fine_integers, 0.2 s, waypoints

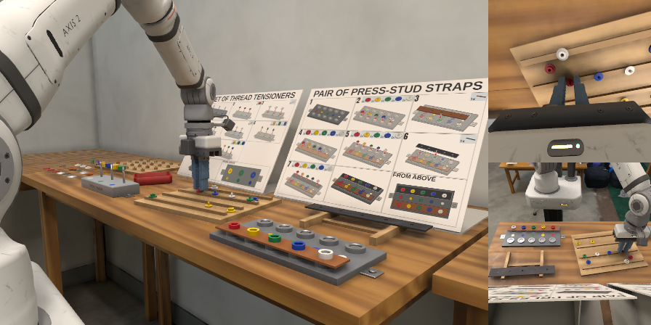R 570 372 34, 0 0 -100, 6 -100 0, 14. Camera 65 -409 212, 63 77 -13, 77 -64 -2
57013,37190,3400,31390,945,-68,1363

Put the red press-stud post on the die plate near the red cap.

57020,37194,3388,31363,1013,-53,0
